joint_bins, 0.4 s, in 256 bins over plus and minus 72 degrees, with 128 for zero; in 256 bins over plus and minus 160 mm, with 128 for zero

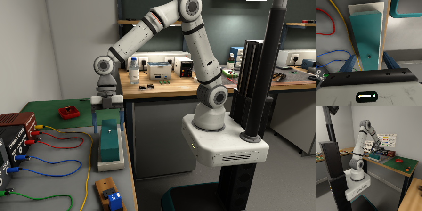R joints -13 20 109 24 50 85, 529 182 94, -1 32 -95, -100 -6 -1, 82. Torso joints 425. Base. Camera 478 882 481, -17 -90 -39, -98 17 2

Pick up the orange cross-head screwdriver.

138 115 137 103 120 109 130 128 128 128 128
